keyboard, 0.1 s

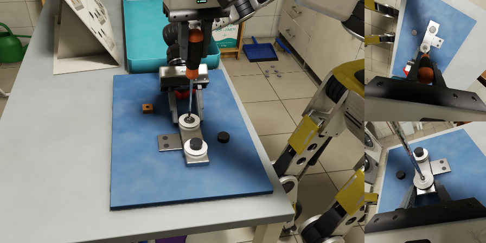R 25 498 597, 12 63 -77, -99 1 -15, 48. L 29 317 579, -1 100 0, -96 -1 -29, 29. Camera 530, 2 65 76, 100 -2 0

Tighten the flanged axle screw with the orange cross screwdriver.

R> x10 L> a1 f1 q11 x10
